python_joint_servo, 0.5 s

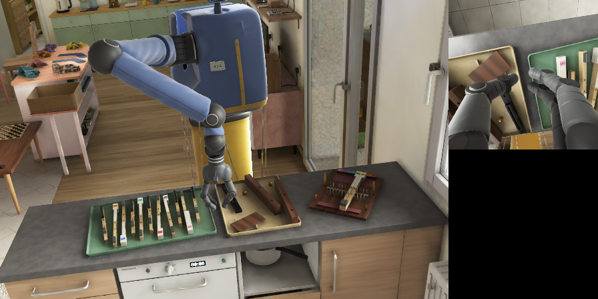R joints 110 35 -130 112 -59 3 -87, 708 -223 118, 2 -3 -100, -35 -94 2, 19, tips 0 -21 177, 15 20 178, -15 20 178. Torso joints 857. Base. Camera 2220 -521 1131, -87 19 -45, 26 96 -8
arm.servo_j([1.919, 0.605, -2.276, 1.952, -1.035, 0.050, -1.512])
arm.gripper.move(0.019)
arm.move_thumb(0.000, -0.021, 0.177)
arm.move_index(0.015, 0.020, 0.178)
arm.move_middle(-0.015, 0.020, 0.178)
torso.move(0.857)
base.move(0.000, 0.000, 0.000)

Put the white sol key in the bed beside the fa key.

arm.servo_j([1.995, 0.830, -2.397, 1.969, -1.031, 0.040, -1.867])
arm.gripper.move(0.018)
